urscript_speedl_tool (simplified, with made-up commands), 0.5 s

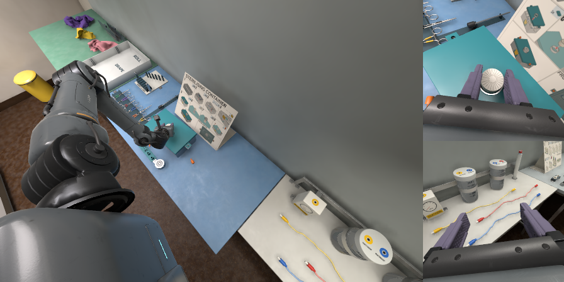R 275 648 -270, 94 35 4, 12 -21 -97, 94. L -257 798 500, -4 63 78, 100 0 6, 40. Base. Head 57 64. Camera 928, 0 89 45, 100 0 0

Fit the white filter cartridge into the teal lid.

right: speedl(in_tool([0.000, 0.000, 0.000, 0.00, 0.00, 0.00]), a=5)
right: rq_move(0)
left: speedl(in_tool([-0.017, 0.000, 0.006, -0.01, -0.01, 0.01]), a=5)
left: rq_move(173)
set_base([0.000, 0.000, 0.000])
set_head([0.00, 0.00])
